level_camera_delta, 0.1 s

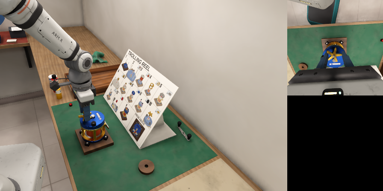R -191 504 607, 0 100 0, -52 0 85, 45. Base. Camera 1450, 4 55 83, 100 -7 0

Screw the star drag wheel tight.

R500500500500513500490
